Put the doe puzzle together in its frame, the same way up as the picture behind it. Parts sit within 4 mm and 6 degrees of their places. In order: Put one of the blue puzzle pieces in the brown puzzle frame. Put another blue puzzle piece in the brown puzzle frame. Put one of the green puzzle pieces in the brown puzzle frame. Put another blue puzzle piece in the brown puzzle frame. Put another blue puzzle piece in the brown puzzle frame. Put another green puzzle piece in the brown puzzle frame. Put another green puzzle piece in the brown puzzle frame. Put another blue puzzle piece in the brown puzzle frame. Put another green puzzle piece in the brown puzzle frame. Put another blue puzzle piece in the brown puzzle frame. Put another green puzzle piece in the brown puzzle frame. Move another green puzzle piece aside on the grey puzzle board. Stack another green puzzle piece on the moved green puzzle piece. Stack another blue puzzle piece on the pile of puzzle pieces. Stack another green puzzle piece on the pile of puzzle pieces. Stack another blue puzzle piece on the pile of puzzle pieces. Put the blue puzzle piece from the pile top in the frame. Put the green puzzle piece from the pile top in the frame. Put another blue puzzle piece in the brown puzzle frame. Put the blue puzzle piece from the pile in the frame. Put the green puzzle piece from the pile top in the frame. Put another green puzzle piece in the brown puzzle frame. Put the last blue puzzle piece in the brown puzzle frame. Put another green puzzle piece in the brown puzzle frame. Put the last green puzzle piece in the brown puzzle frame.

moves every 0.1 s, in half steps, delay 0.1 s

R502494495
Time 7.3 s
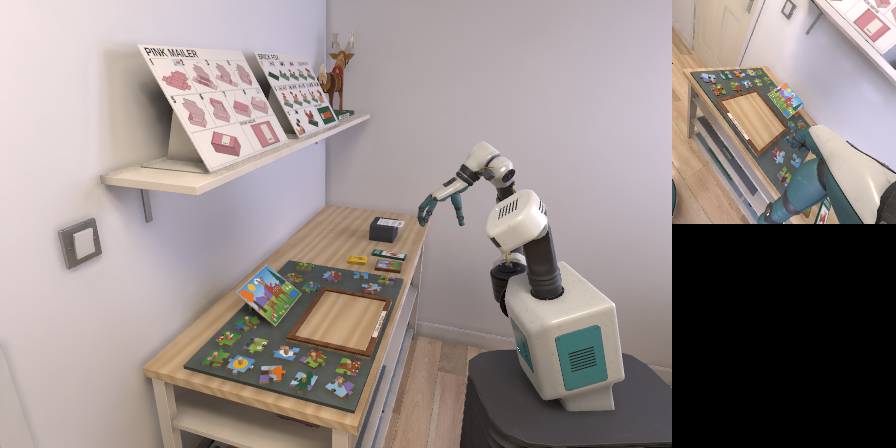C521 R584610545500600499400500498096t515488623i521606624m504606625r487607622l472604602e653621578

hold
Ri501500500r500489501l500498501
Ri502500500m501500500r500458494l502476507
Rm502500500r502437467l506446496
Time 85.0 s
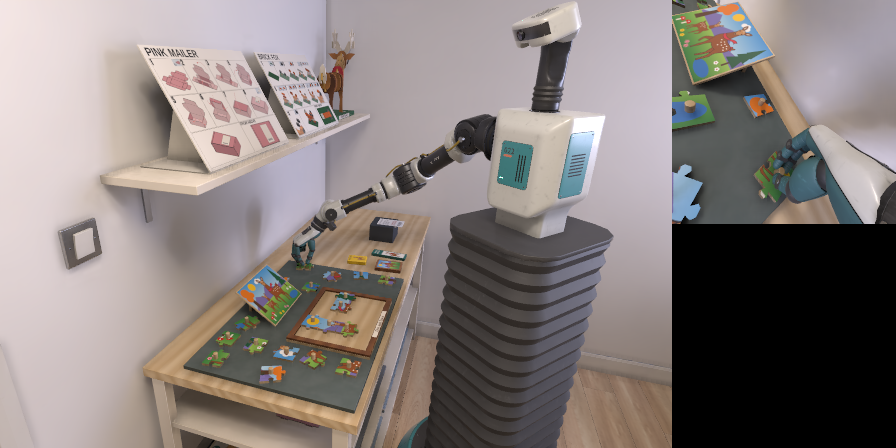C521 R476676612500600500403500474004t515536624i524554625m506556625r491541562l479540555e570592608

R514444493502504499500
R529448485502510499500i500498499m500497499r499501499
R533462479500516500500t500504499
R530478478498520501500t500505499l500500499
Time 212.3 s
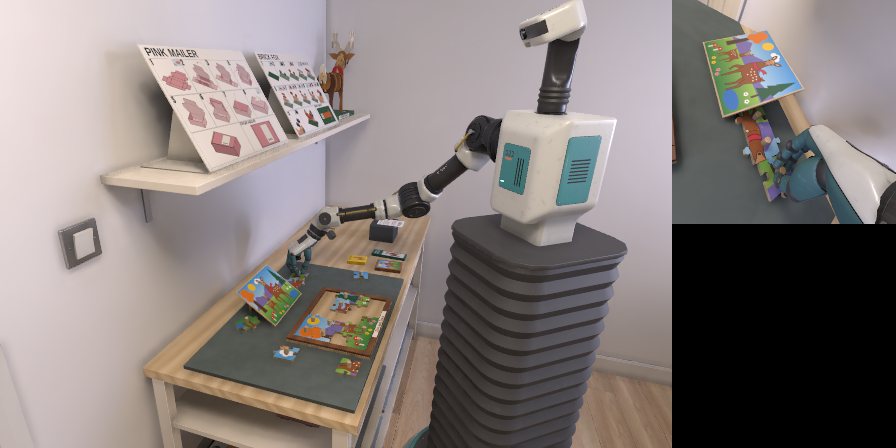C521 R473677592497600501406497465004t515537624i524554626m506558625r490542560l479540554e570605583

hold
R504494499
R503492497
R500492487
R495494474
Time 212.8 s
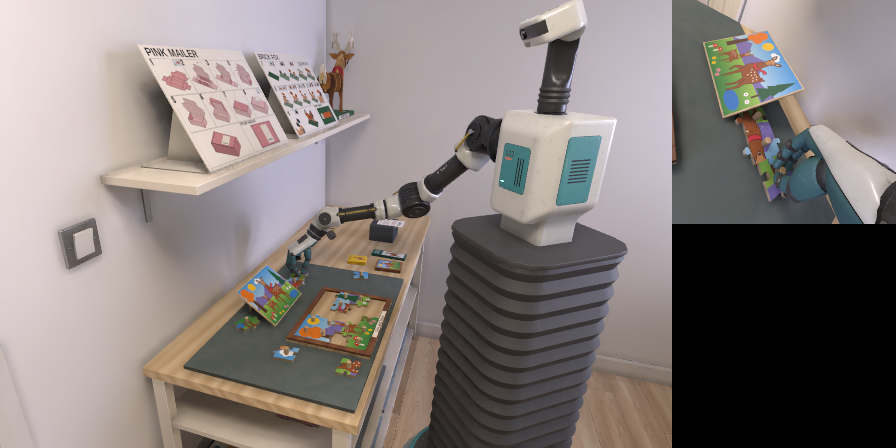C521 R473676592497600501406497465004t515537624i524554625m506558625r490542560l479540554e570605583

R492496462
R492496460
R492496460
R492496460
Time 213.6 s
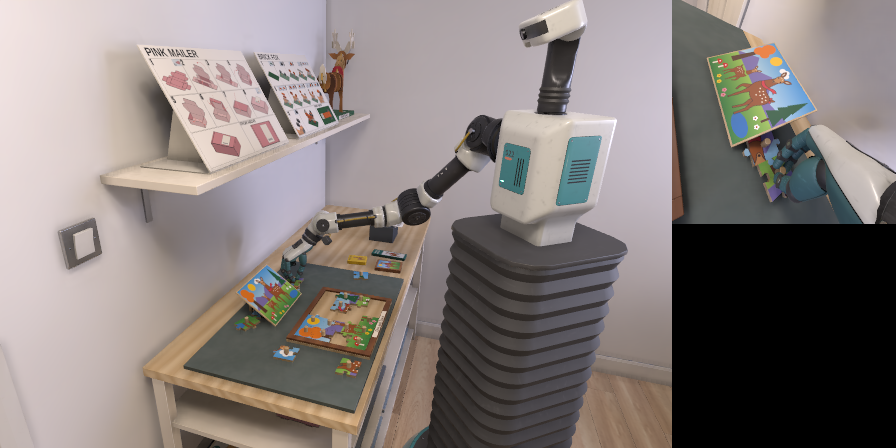C521 R469676579497600501406498466004t514537624i524554625m506558625r490542560l479540554e569608576

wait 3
Rt500502500m500498500
Rt500501500m500499500
Rt500498500i500502500m500502500
Rt500496500i500505500m500504500
Rt500493500i500510501m500507500r500499502l500500501
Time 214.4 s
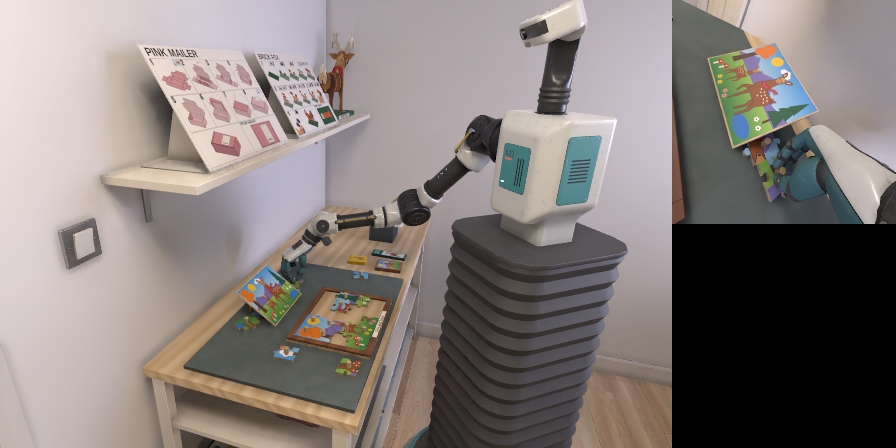C521 R469677579497600501406498466005t514536624i524554625m506559625r490542560l479540554e569608575

Rr500498503l500500502
Rm500502500r500499504l500500503
Ri500502500r500499503
R503484497t501499500
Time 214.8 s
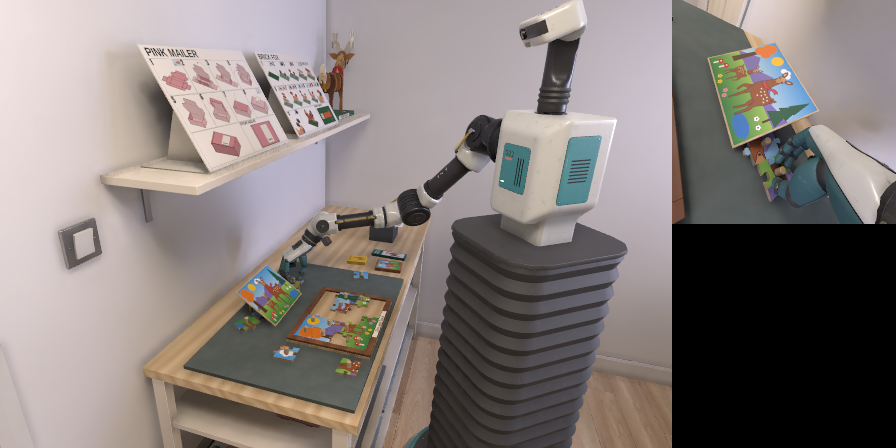C521 R469677579497600501406498466020t514530624i524564626m506565625r491540563l479540556e569608575

R504464499r500500502l500500502
R516452503500506500500
R535452508500520500500l500499501
R554468512500536500500l500499501
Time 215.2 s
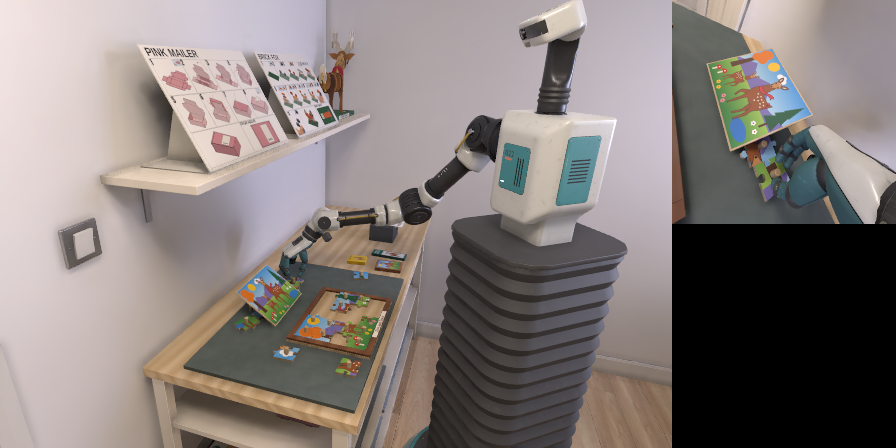C521 R470672579497600501406497467020t515529624i524564626m506564625r491540566l479540558e572608579

R560482512500548500500
R562492511500556500500
R562496511500562500500
R567498513498570501500
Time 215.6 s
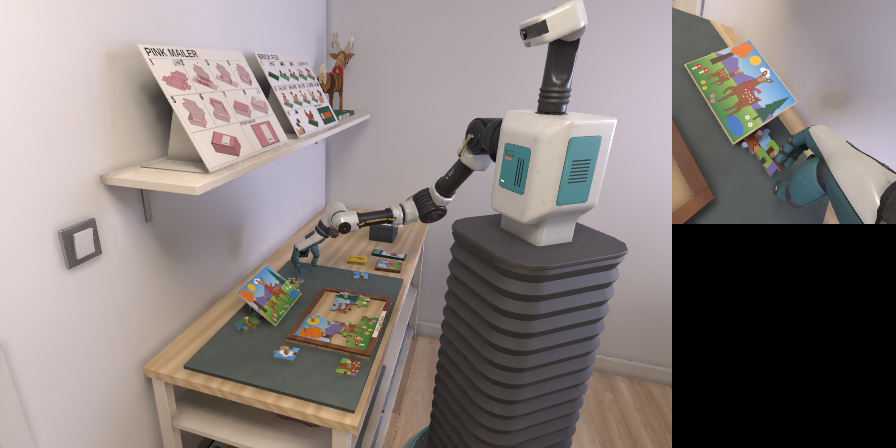C521 R481668582498600502400498496020t515529624i524564626m506564625r491540566l478539559e586610586

R575498517497578499500
R580498519497584499500
R584498520497588499500
R587498521497590499500
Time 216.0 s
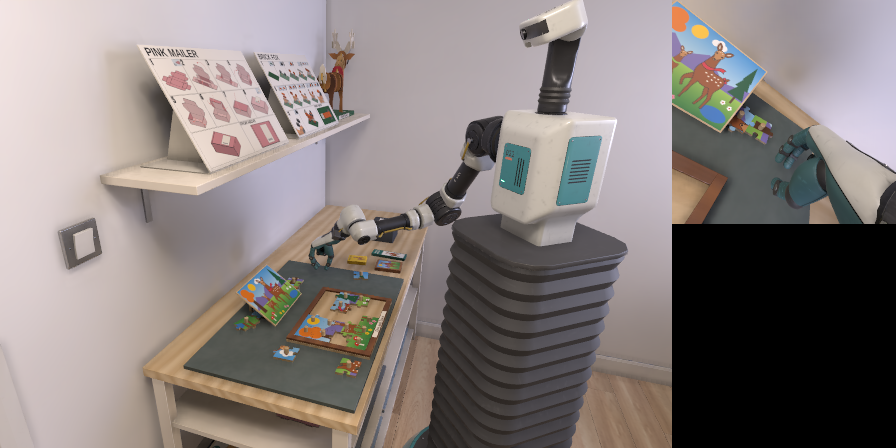C521 R495668586499600501411498545020t515529624i524564626m506564625r491540566l478539559e597613587

R587498521497592499500
R587498521499592498500
R587500521499590498500
R584500520499582498500
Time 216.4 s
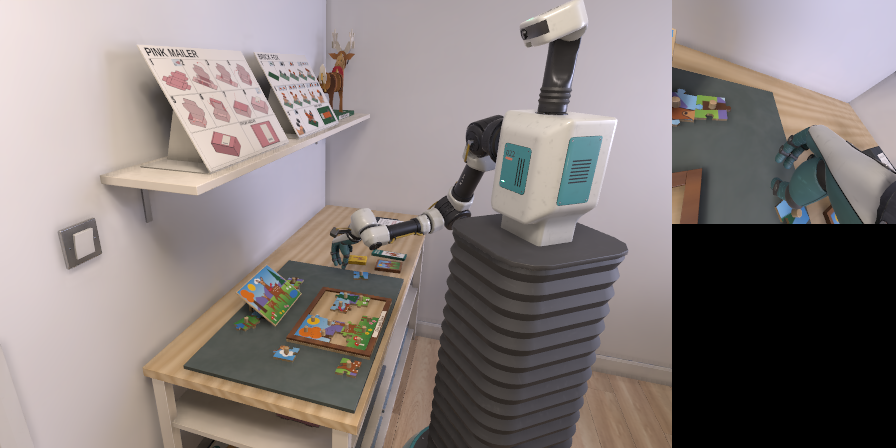C521 R510667589499600500447499585020t515529624i524564626m506564625r491540566l478539559e604615584

R577502516499570498500
R560510512499548498500
R534522506499524498500
R515524501
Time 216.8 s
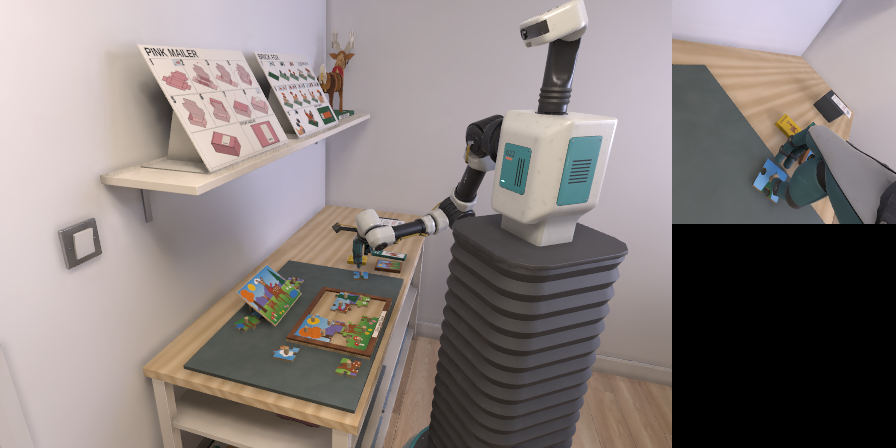C521 R527668594499600500499500600020t515529624i524564626m506564625r491540566l478539559e607615584

hold
hold
hold
hold
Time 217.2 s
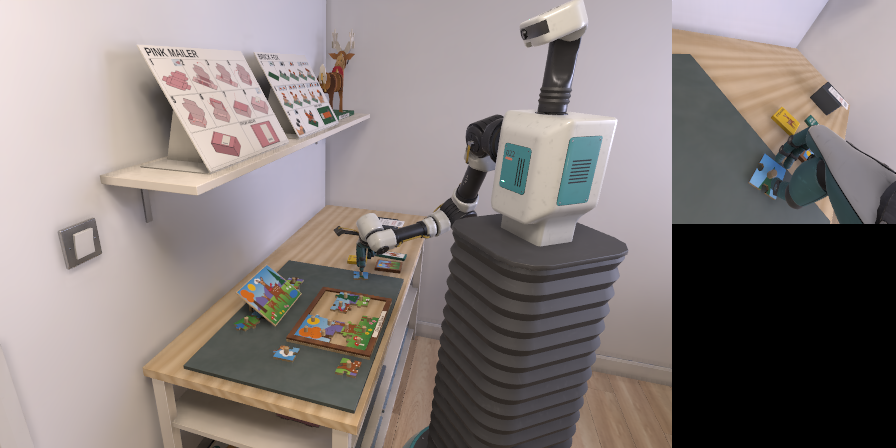C521 R529672594500600500502500600020t515529624i524564626m506564625r491540566l478539559e608616583

hold
hold
R499498498
R497498497
hold
hold
R499498498
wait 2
R501508497t500504500i500494500m501495500
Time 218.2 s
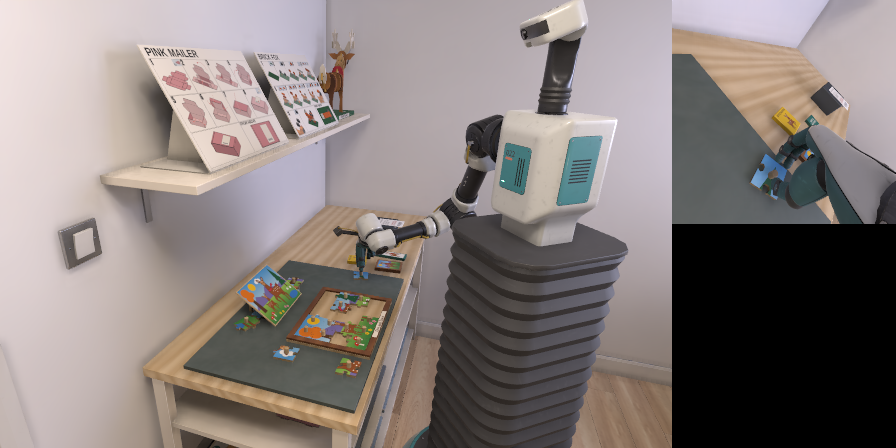C521 R529672594500600500502500600020t515529624i524564626m506564625r491540566l478539559e608616583

R501518497
R501522497i500494500m500495500
R499516498t500503501i500494500m500495500
R499510498t500503501i500494500m500495500
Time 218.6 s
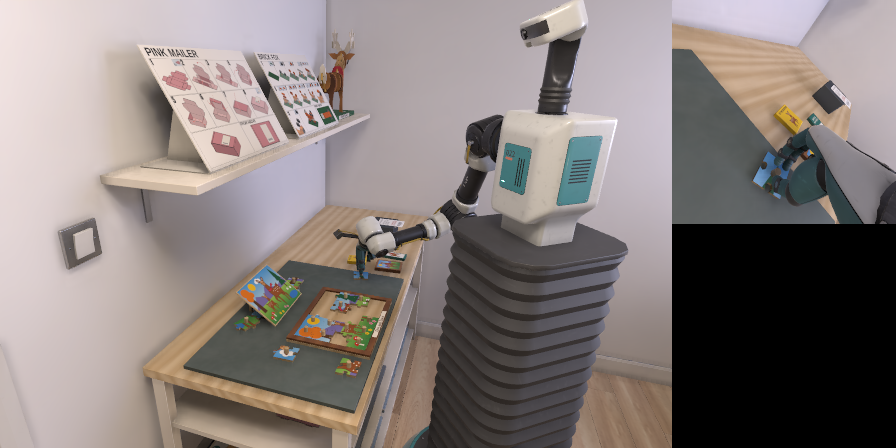C521 R529675594500600500502500600012t515533624i524559626m507560625r491540566l478539559e608617581

Rt500504500i500493500m500495500
Rt500504500m500494500
Rt500505498i499497498m500498499
Rt500508497i498497498m500498498r499500497l501500498
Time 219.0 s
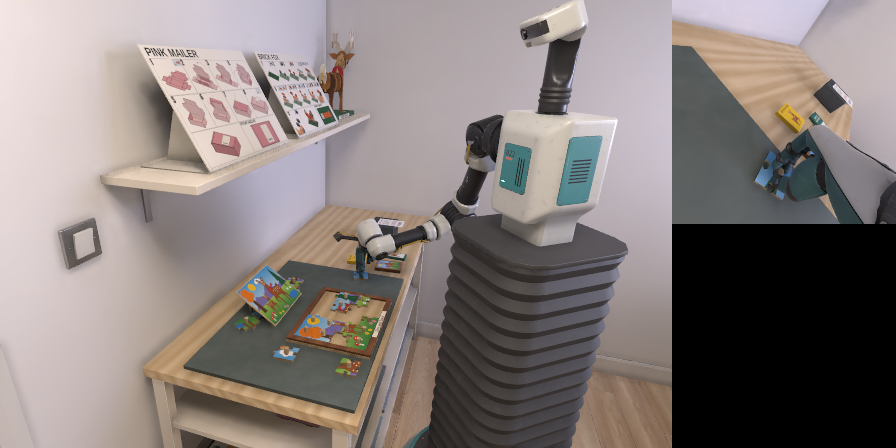C521 R529676594500600500502500600005t515534625i525554627m506555626r491540566l478539559e608618580

Ri499498498
Rr500500497l501500497
R499494498i499497499r500500497
R499476498t501506499l500500498
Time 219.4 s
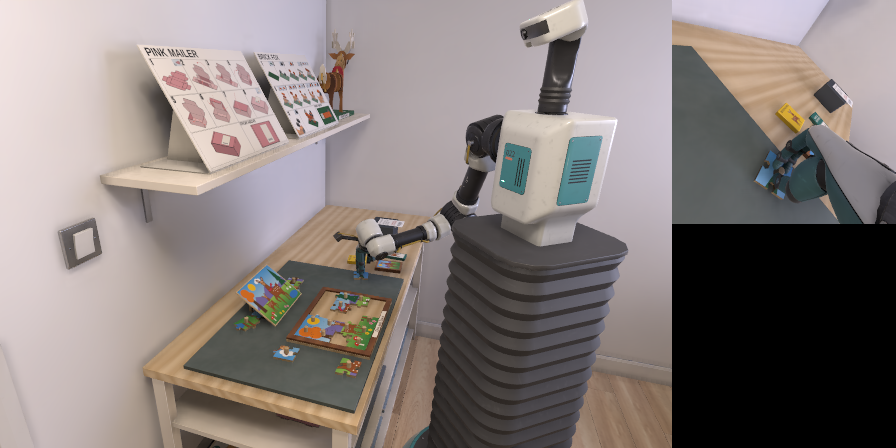C521 R529677594500600500502500600004t515536624i524554626m507556625r490540563l479539558e608618580

R490456497500496500500
R464444496500482500500r500501498l500501498
R435446497500464500500
R409464496500442500500
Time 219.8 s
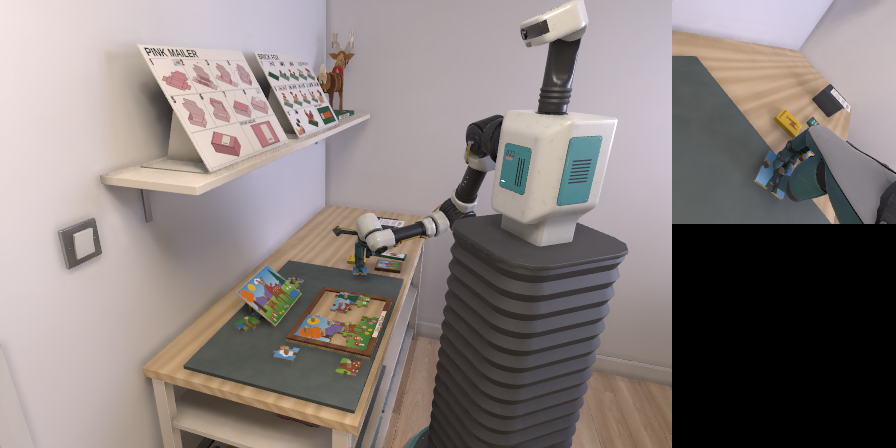C521 R526670594500600500498500600004t515536625i524554626m507556625r490540561l479540555e607616583

R397484494502424499500
R391496494502416499500
R391498494500414500500
R391498494500416500500
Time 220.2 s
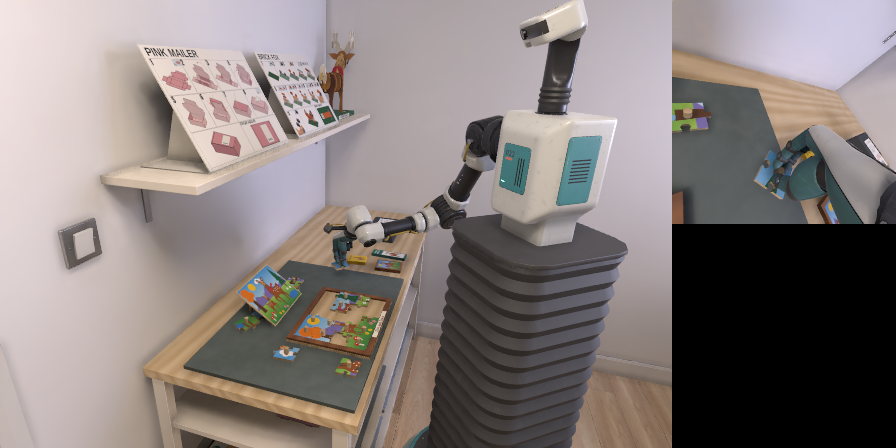C521 R507666593501600500453500588004t515536625i524554626m507556625r490541560l479540554e599614585

R393498493499416503500
R395496494499420503500
R404498495499426503500
R419508496501442502500
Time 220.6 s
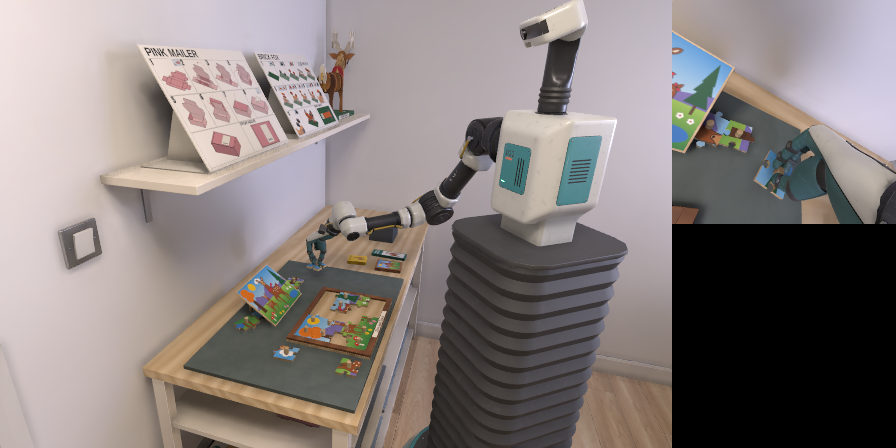C521 R486666592501600500413501549004t515536625i524554626m507556625r490541560l479540554e588611585

R437520496501460502500
R462532495501480502500
R482534496
R499528498
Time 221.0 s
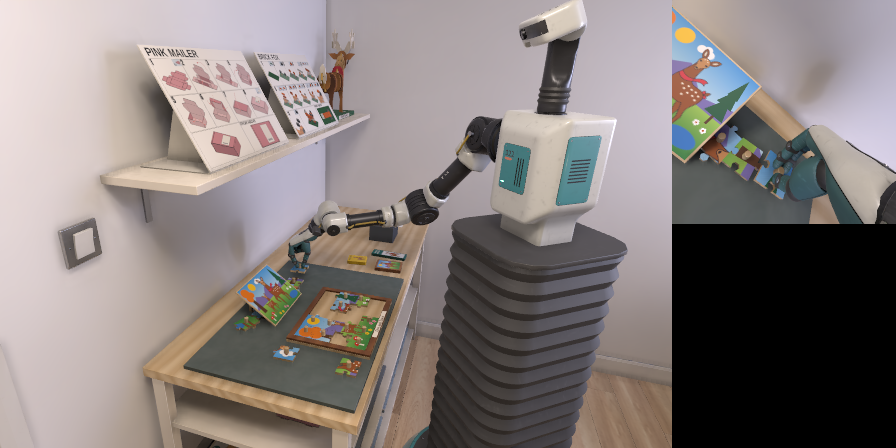C521 R472670592500600500402500521004t515536625i524554626m507556625r490541560l479540554e576610580

R502512499
hold
hold
hold
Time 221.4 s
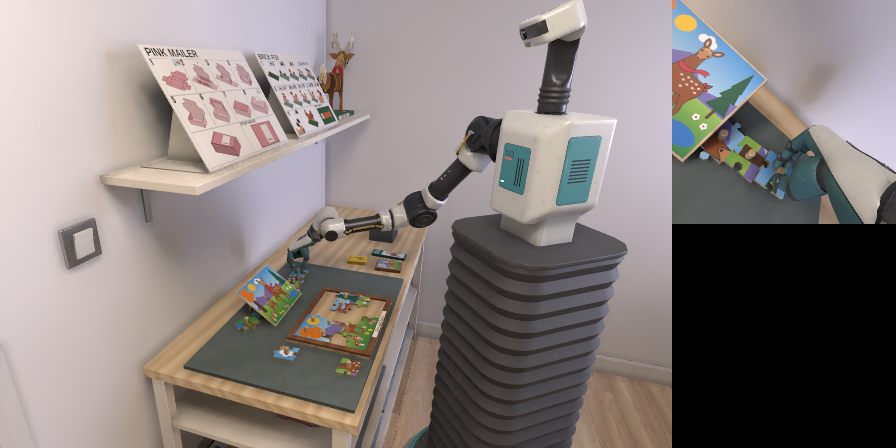C521 R472674592500600500402500521004t515536625i524554626m507556625r490541560l479540554e575611577

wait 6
R504496499
hold
hold
hold
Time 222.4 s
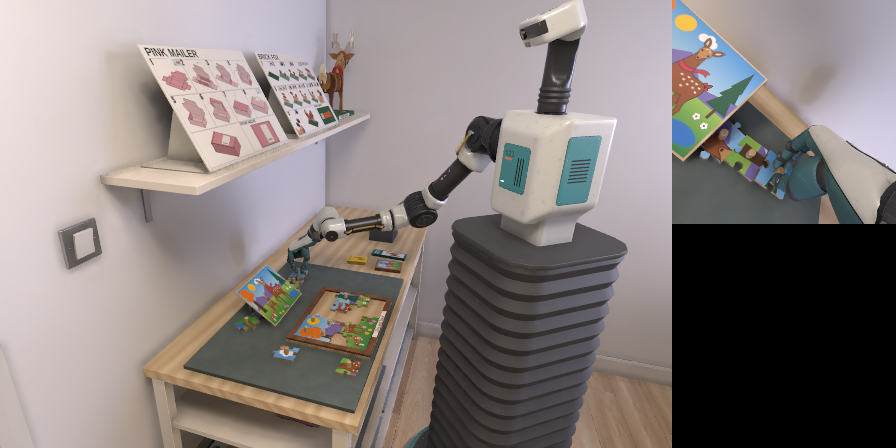C521 R472674592500600500402500521004t515536625i524554626m507556625r490541560l479540554e575611577

R502496499500498500500
R504498499501496502500
R504500499501496504500
R504502499t500505498m499496498r500501499
R502502499
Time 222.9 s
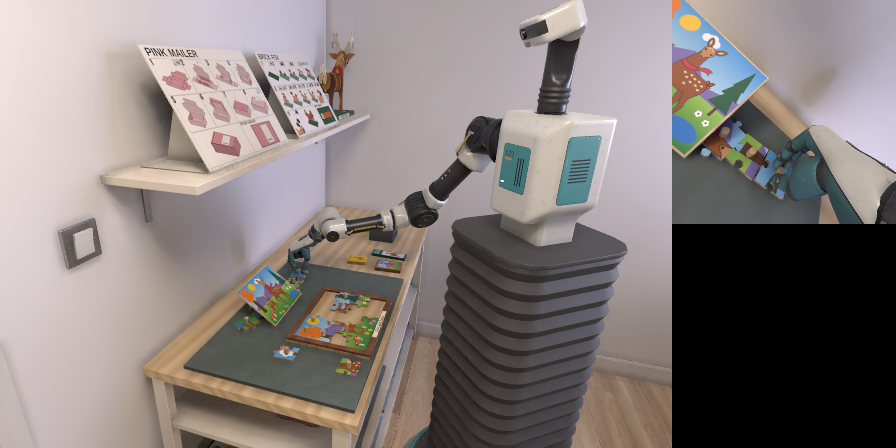C521 R473674592499600501402499519004t515536625i524554626m507556625r490541560l479540554e576611578

hold
R501500497
hold
R503498497
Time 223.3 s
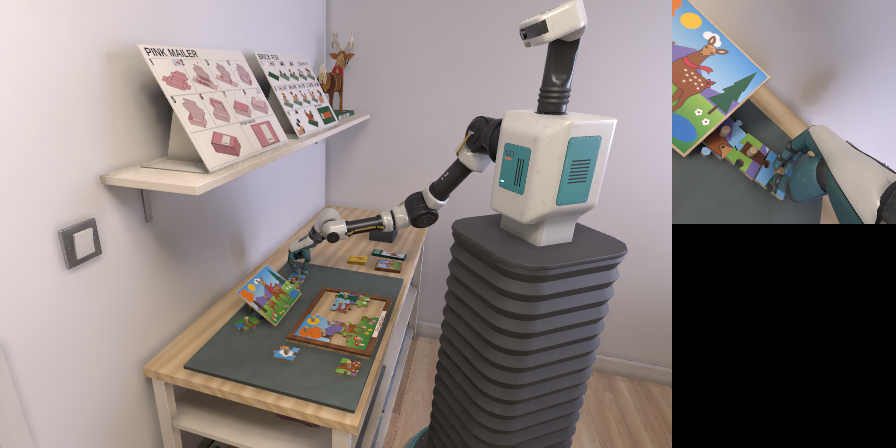C521 R473675592498600501402498519004t515536624i524554626m506555625r490542559l479540554e576611578

R504496499
R503496501
R501496502
R498496501
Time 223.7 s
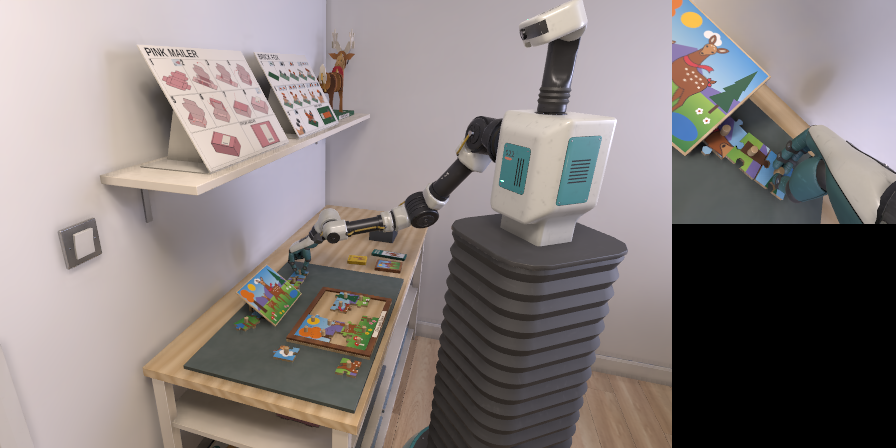C521 R473675592498600501402498519004t515536624i524554626m506555625r490542559l479540554e576611578

R499498496
hold
R503502497
R502502499
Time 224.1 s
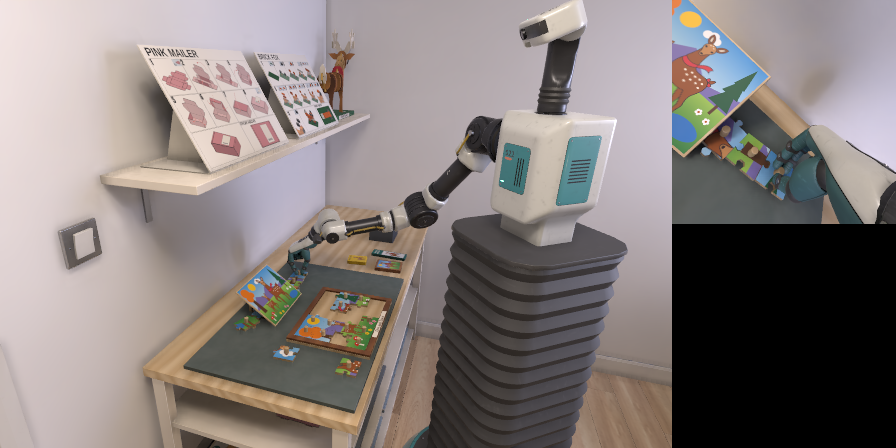C521 R472676592498600501402498519004t515536624i524554626m506555625r490542559l479540554e575611577

R502504499
hold
hold
hold
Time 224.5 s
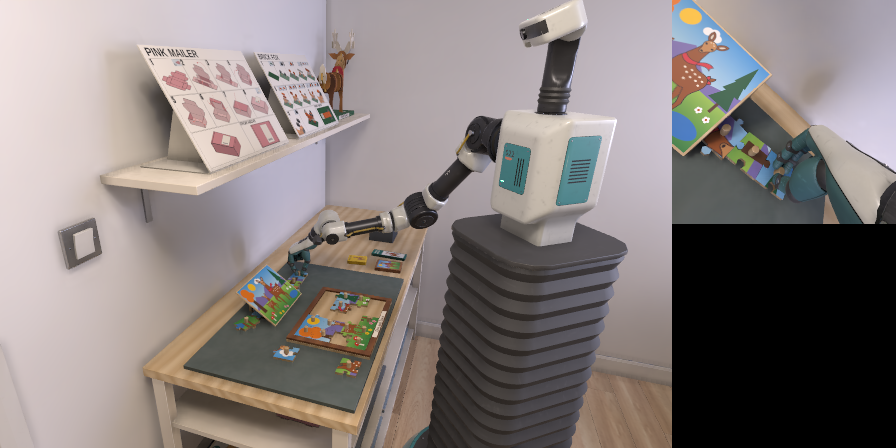C521 R472677592498600501402498519004t515536624i524554626m506555625r490542559l479540554e575611577

hold
R504496499
R503494497
R497494486
R493494475
R489496464
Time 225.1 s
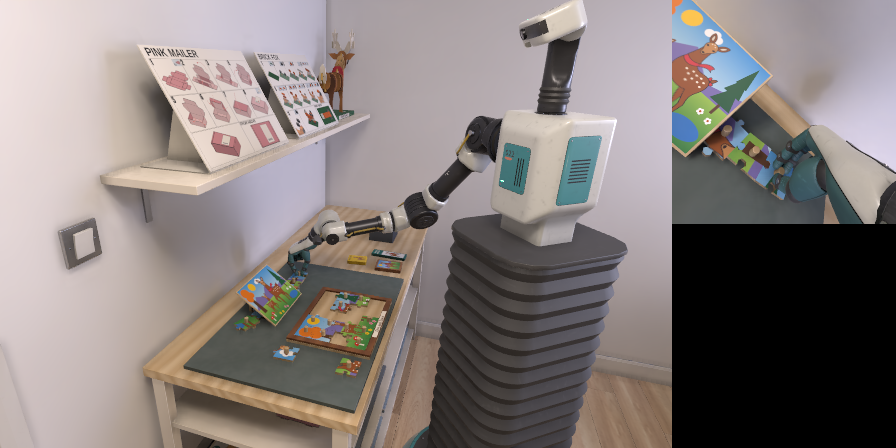C521 R472676592498600501402498519004t515536624i524554626m506555625r490542559l479540554e575611576

R490496461
R489496459
R490496461
R490496467
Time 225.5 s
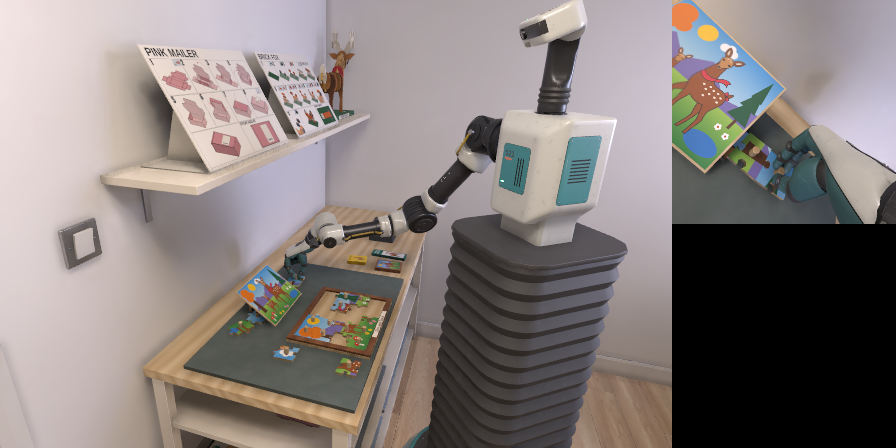C521 R470676584499600501402498519004t515536624i524554626m506555625r490542559l479540554e573613572

R493496475
R499498485
R500500494
R501500497
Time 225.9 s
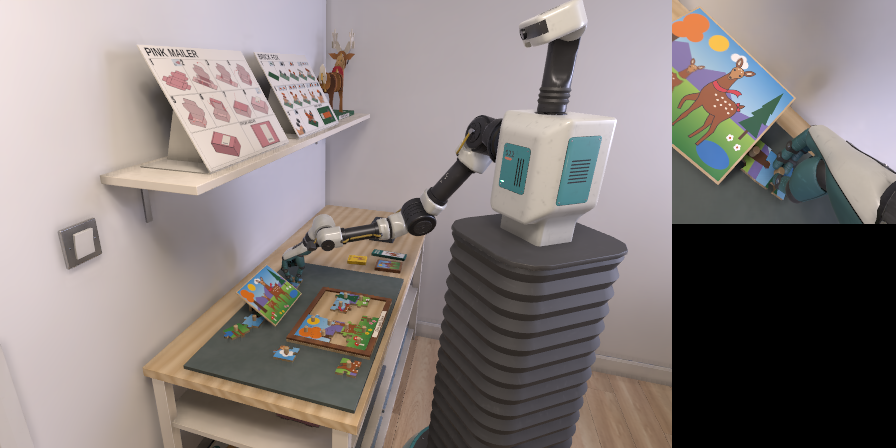C521 R468677579498600501402498519004t515536624i524554626m506555625r490542559l479540554e572614568

hold
Ri499496499m500498500
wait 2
Rt500503499i500498499m500499499
Rt501500500i500501500m500500499
Rt500498500i500503500m500502500
Rt500496500i500505500m500504500
